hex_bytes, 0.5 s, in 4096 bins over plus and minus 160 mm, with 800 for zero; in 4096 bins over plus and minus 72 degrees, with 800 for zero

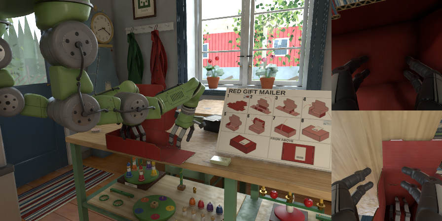R 51 357 1013, -21 95 24, -53 9 -84, 66, tips 18 -41 143, 18 41 143, -18 40 143, -18 -40 142. L -170 385 1099, 1 100 1, -72 0 70, 82, tips 19 49 146, 18 -49 146, -18 -48 147, -18 50 146. Base. Camera 403, -1 21 98, 100 3 0

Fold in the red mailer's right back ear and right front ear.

648B468FE85A8A37EA7A28008008008008008008008008008008008008038077FE8008008005EF8008008008008138018007EE8018007EB7FA800800800
